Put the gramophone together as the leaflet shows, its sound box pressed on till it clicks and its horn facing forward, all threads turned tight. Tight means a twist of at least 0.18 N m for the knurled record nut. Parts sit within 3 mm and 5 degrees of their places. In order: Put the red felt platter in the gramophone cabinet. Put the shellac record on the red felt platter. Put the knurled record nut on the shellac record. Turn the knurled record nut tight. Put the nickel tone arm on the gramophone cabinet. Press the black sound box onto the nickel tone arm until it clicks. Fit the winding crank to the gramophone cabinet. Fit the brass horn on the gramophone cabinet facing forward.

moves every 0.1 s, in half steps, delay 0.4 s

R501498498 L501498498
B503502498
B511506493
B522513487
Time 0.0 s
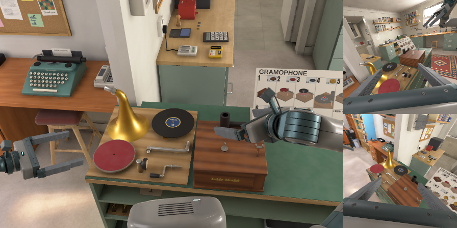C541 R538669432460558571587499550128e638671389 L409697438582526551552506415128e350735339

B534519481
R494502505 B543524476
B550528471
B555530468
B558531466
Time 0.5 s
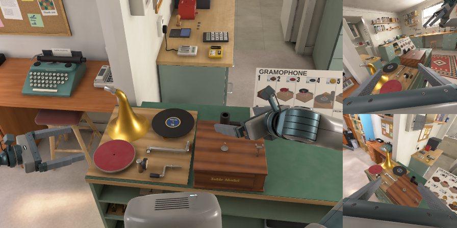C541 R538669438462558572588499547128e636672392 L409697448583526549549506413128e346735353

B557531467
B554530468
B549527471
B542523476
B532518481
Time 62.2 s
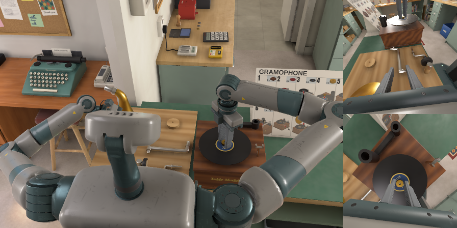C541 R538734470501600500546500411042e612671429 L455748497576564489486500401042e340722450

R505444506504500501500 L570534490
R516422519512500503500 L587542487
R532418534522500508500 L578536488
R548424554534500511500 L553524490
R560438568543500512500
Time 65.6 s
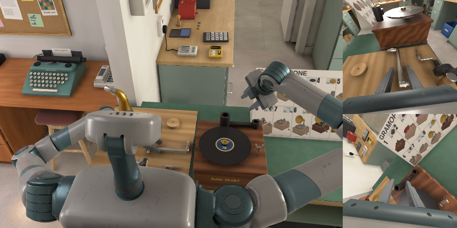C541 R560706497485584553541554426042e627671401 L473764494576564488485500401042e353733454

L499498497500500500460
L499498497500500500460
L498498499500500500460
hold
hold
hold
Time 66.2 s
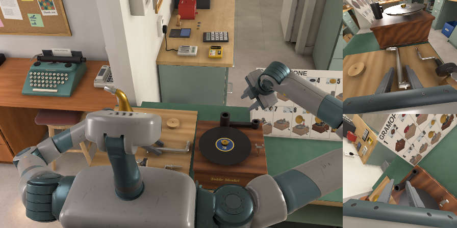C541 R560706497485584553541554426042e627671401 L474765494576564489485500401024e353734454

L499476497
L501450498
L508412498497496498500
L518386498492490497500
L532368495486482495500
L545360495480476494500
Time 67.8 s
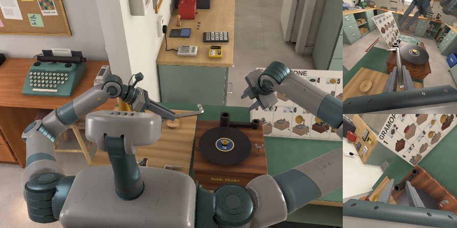C541 R560706497485584553541554427042e627671401 L493714494582558500520471406017e365713471

R431488516547500513500 L569454494470460491500
R428486513549500514500 L569468494470460491500e569482523
R432486511546500515500 L569484494468460493500
R443486509538500512500 L569498494467460492500
R461490504526498508500 L568514496467458492500
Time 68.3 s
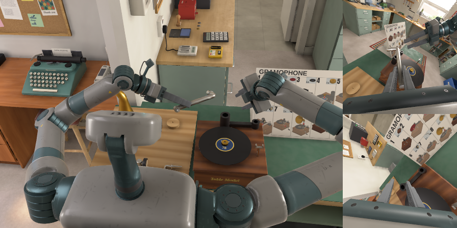C541 R552705499481571568537570438042e628675399 L507700493583555510541450424017e378706478

L567524495470460491500
L559528495474464492500
L548526494477470494500
L529516496485480494500
L514508497
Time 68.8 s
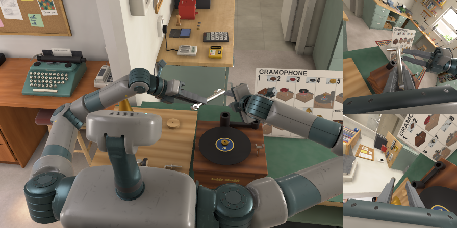C541 R543704502477551583531584456042e628681399 L521700493582554521556434450017e393706481

hold
hold
hold
hold
R493508514500502500500
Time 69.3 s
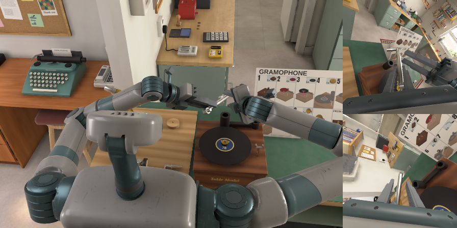C541 R542704501476551583531585457042e628681399 L528704492580554526560428466017e401710481

R486520531e488506535
R483530546
R482532551498502499500
R485522536
hold
R495502504
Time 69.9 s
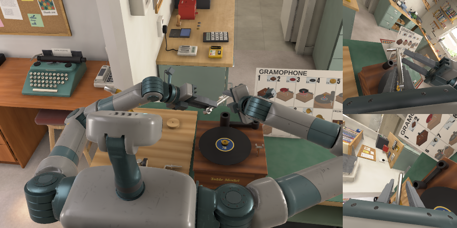C541 R541706504477551583531585457042e627682403 L528704492580554526560428466017e401710481

hold
hold
R498498499501500498460
R498498499501500498460
R497498498500500500460
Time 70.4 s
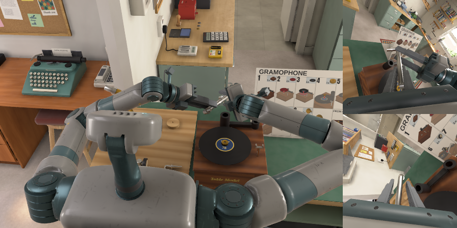C541 R540709510478551583531584456042e625683407 L528704492580554526560428466017e401710481

R497498498500500500483
hold
hold
hold
hold
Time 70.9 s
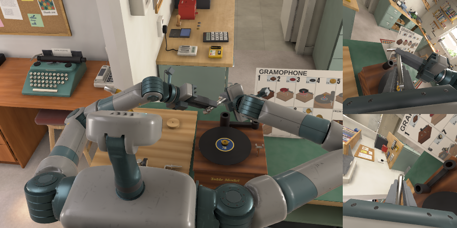C541 R540709510478551583531584456017e625683408 L528704492580554526560428466017e401710481

L498498499500500500525
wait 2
L498498496
L489492495
L475482490
L453472484502500501500
L432466475504504501500
R502496494501498496500 L417476469511512502504
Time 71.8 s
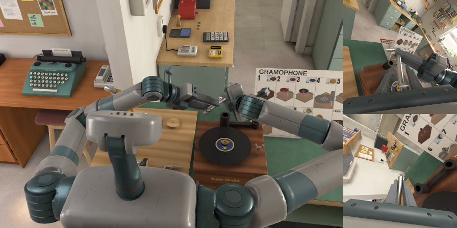C541 R540710510478551583531584456017e625683408 L528704492580554526560428466042e401710481

R511500491498492489500 L408498468517522504500e399496484
R523504484495486479500 L405522469523530506503
R535506478493478471500 L409540469526534508500
R544508472491474464500 L414550470529538508503
R548510470491472460500 L417554469530538509500
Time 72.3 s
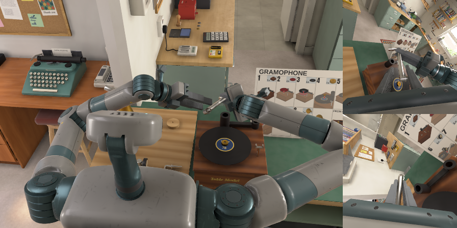C541 R540709510478551583532584457017e625683407 L518700489580554525559429462046e390708480

R549510468491472460500 L417556469529538508500
R548510470489470459500 L416554471529538508500
R550510469489470459500 L416554471529540508505
R550510469489470459500e508480474 L416554471530540509500
R550510469491472457500e505478479 L416556471530538509503
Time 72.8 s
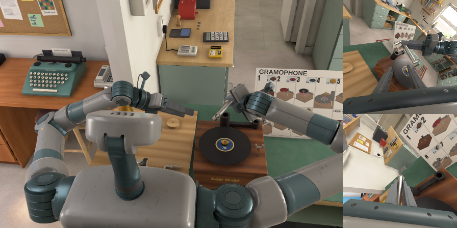C541 R548711506478560577556573460017e628679399 L501708483582554516551442436052e368712473

R552510470491472457500 L416554471530538509500e415504444
R552510470491472457500 L416556471529538508503
R552506470489470459500 L414554473529540508500
R552512470489472459500 L416556471528540509503
R552518470490472462500 L414556473530538509500
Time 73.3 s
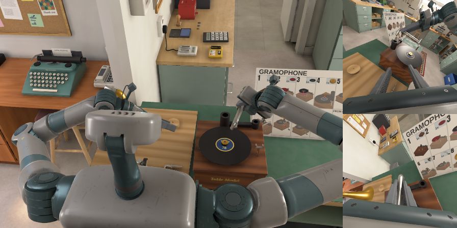C541 R558714500482571568580551469017e630675394 L485719478582557506534460415060e350715462

R541528475493478468500 L414556473530538509503
R527536482495486479500 L414556473530538509500
R514534490498492489500 L417560472529538508500
L424566472528538509500
L443568478523532509500
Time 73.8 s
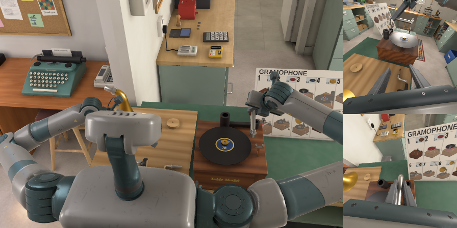C541 R568717495490579561596525484017e631674390 L468731473579561497512479403069e336715450

R499500497 L471566482515522506500
L492552487508512503503
L501532491
L502514497
hold
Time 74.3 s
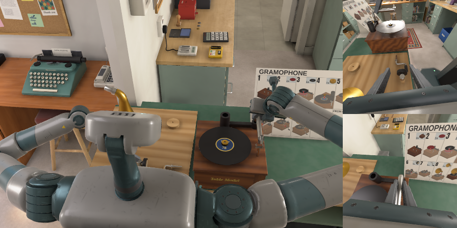C541 R571722493492580559598518489017e631675389 L454743468574566490489498401069e328716440

hold
hold
hold
hold
hold
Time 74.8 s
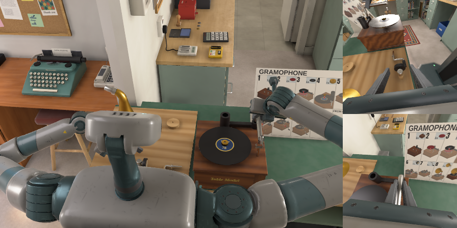C541 R571722493492580559598518489017e631675389 L454749467573567489485500401072e328718440

hold
hold
R499496497
hold
hold
R498504499499500497500
R498510499
R498516499
R498518499499502497500
R499512497
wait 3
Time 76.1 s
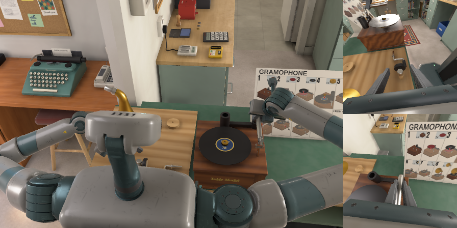C541 R571724493493580559598517489017e631676389 L454749467573567489485500401072e328718440

R499508497
R499518497
R499524497
R498522499
hold
hold
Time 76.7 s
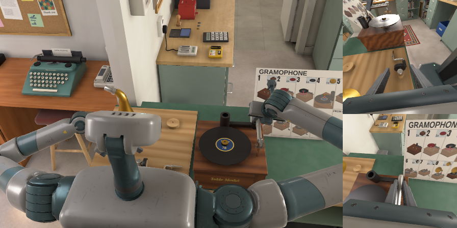C541 R571726493494581559598516488017e631676389 L454749467573567489485500401072e328718440

hold
R499502497500500500527
hold
hold
hold
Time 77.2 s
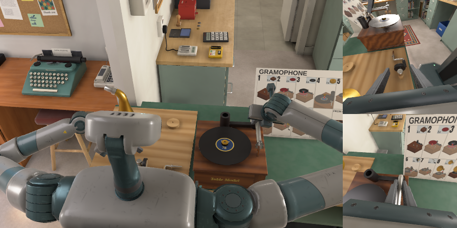C541 R571729493494580559598516488017e631677390 L454749467573567489485500401072e328718440

R498494496 L499500497
R500472486 L508510496
R501448474 L518522495
R502428462 L526532494
R502424458 L529536493
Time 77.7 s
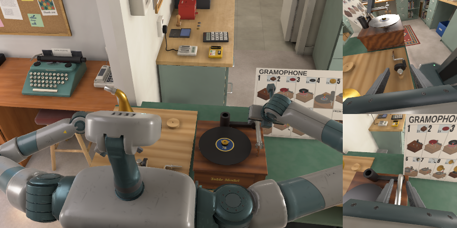C541 R571730493494581559598516488044e631678389 L454749467573567489485500401072e328718440

R503442468 L531538494
L529536496
L521526498503498499500
hold
hold
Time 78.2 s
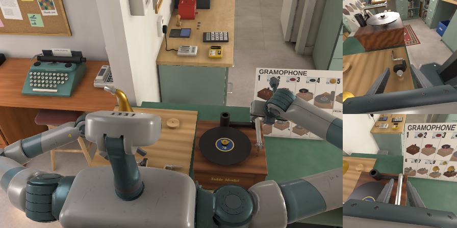C541 R572718487494580559598516488044e632675385 L458754466573567489485500401072e332722441

L499500497500500500500
hold
L498498499500500500460
L499498497500500500460
L499498497500500500460
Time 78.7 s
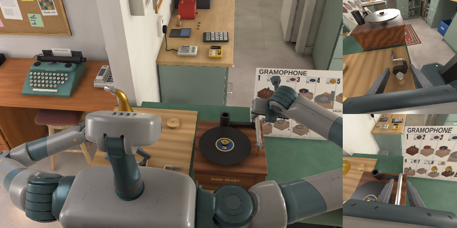C541 R572717487494581559598516488044e632675384 L461758466573567490486501401072e333725442

L499498497500500500490
L499498497500500500490
L499498497500500500490
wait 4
R500494493498490499497 L499474497e500482510
R502492487499480497500 L505448496
R506486477499466494497 L531420494
R509486470500458493493 L561410493
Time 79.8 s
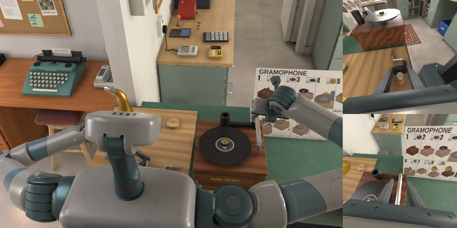C541 R572717487494581559598516488044e632675384 L461758466573567489486500401047e334725442

R510484468500452493500 L593408491
R510484468498450492496 L611412491
R510484468498448492500 L619418489499498497500
R509482465498448492496 L623422487
R508480464498448492500 L626426487
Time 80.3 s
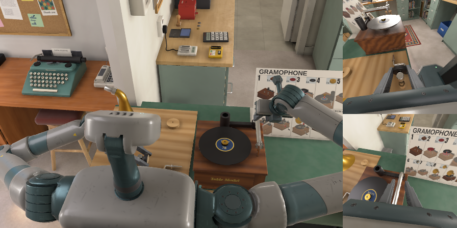C541 R573715483486581557599513505034e633675378 L466747466573567490486500401047e340721451

R509480462498448492496 L628428486e638472582
R510482464498448492500 L630434487e643468574
R510482464498448492496 L633438487502498497500e643466564
R510482464498448492500 L634444485
R510482464498448492496 L636448486
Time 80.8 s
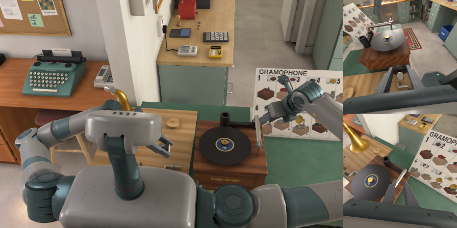C541 R575712477472583548592508539022e634676372 L490731464574567490486500401047e365718469

R512482462498448492500 L636452486499498497500
R512482462498448492496 L638456486499498497500
R512482462498448492500 L638460486
R512482462498448492500 L640464487
R512482462498448492500e496486519 L640472487502498497500
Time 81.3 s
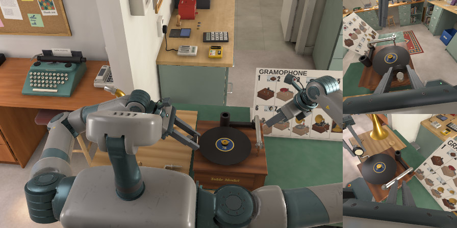C541 R578709471462585536573504568014e634676371 L517720462574566490487500401047e394711480

R512482462498448492490 L643480486
R512482462500448490500 L643488486501498496500
R513482463498450489500 L640494487
R513484467498456492500 L634504488
R509486472497462493500 L622514489
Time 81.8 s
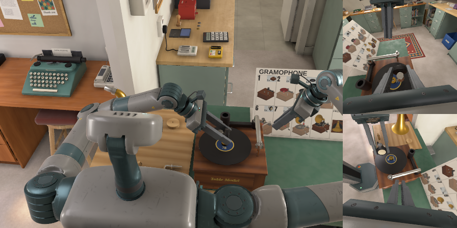C541 R581706464457588521545501589000e634675373 L545714460575566491488500401047e422705482

R506490480 L585524493502498497500
R502494487499486497500 L547532496
L516526499
L503514499
hold
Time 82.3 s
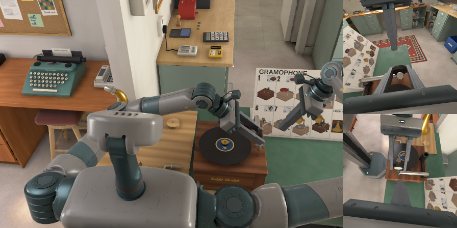C541 R584704457457590507515500599000e633673376 L572714457575565490488499401047e445703476

hold
hold
R498498499
hold
hold
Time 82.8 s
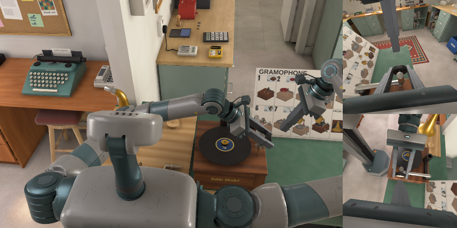C541 R584703456458591505511500599000e633673377 L576718457576564492489501401047e446705475

R496498499 L494498498
hold
hold
hold
L497496498
hold
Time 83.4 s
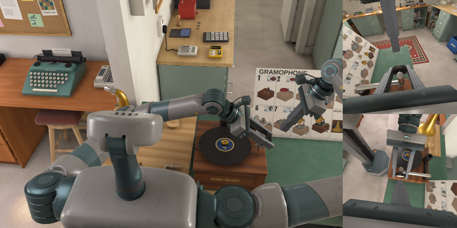C541 R584703457458591505511500599000e633673377 L576718457576564492489501401047e446705475

hold
L497500501498498499500
L497504501498496499500
L497510501
L497514498
L497516498
L497518498
L497516498
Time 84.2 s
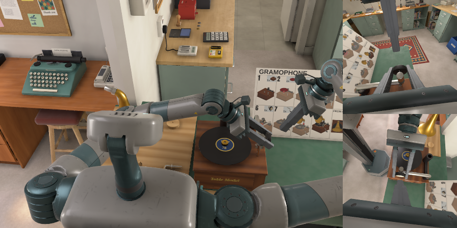C541 R584704457458591505511500599000e633673377 L576719458577564492490500401047e446706475

L498512499
L498506499
hold
hold
hold
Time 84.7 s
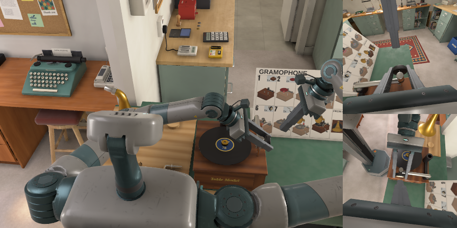C541 R584704457458591505511500599000e633673377 L576723458577564492490500400047e445708475

R473504501499500494500
R449514504497500486500
R417524508498498479500
R398530510496498473500
R407540509497498476500
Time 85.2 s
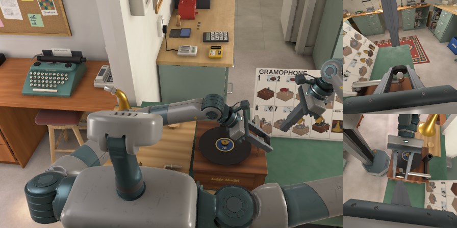C541 R583704457458591505512500599000e633673377 L576723458577564492490500400047e445709475

R428548506e488490550
R458548501498500492500
R480540498
R492530497
R494524498
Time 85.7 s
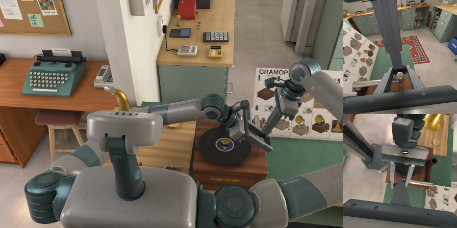C541 R567710459472596502511501599000e631670389 L576723458577564492490500400047e445709475

R496520499 L497498498
R497520498 L497498498
R498522499 L497498498
R499526497
hold
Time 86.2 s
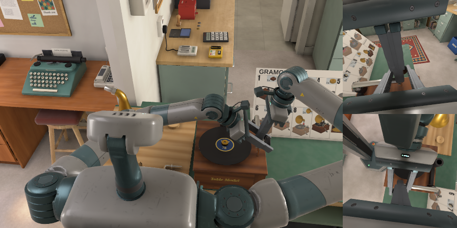C541 R565717459473596502511501599000e630671390 L576723458577564493490500400047e445709475

R499522497
R499514497
R499500497498500499500
R501484498
R507464497
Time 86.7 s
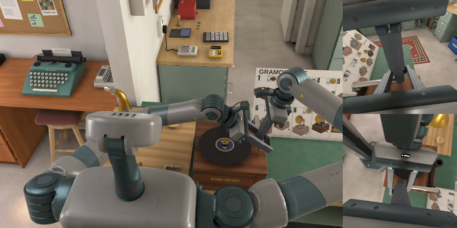C541 R565717459473596503511500599000e630671390 L576724458577564493490500400047e445709475

R533442494 L497494498
R560430490 L497492498
R578436488 L497488498
R580450487
R556468490 L497490498
R531482494 L497494498
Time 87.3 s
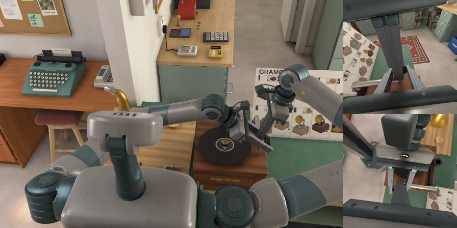C541 R568712459474596502511501599000e631670389 L576724458577564492490500400047e445709475

hold
hold
hold
hold
hold
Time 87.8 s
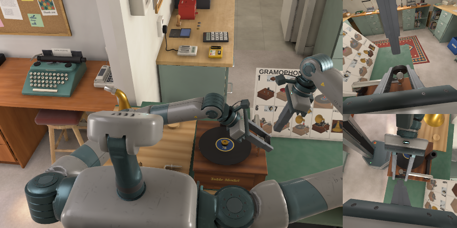C541 R580704457473596502511501599000e632670384 L576722458577564492490500400047e445708475

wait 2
L498502499501498503500
L498508499501496506500
L498510499501496506500
L498512499501496506500
hold
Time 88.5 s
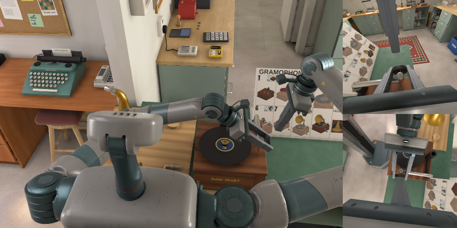C541 R580704457474596502511501599000e631670385 L576722458576564492490500400047e445708475

L498506499501496503500
L498506499501496503500
hold
hold
L498504499499496502524
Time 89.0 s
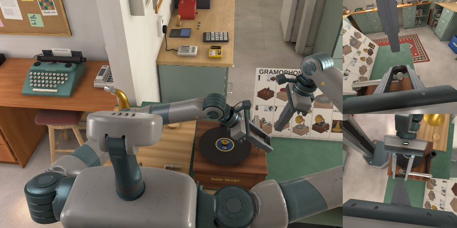C541 R580704457474596502511501599000e631670385 L576724458575566494492500400047e446707475

hold
hold
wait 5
L494496498
L484484499
L470468501
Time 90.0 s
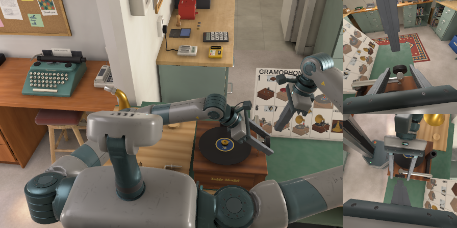C541 R580704457474596502511501599000e631670385 L576725458574567494493500400071e447707475

L452448503499500497500
L434438508497498493500
L413442518492496483500
L396456528485492473500
L387472537482490463500
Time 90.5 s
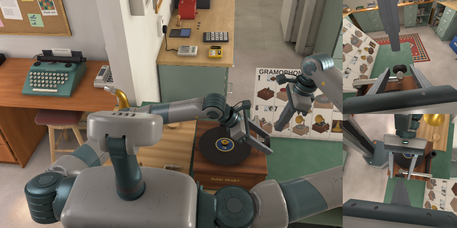C541 R580704457474596502511501599000e631670385 L574722458574567495493499400071e444706476

R494498498500500500510 L386482543478490458500
R472500498499500497506 L386488543477488455500
R445502499500500493500 L387488544477486455497
R411504499500500490503e484478555 L387488544476484457500
R385506501499502487508e476466573 L385488547478482458500
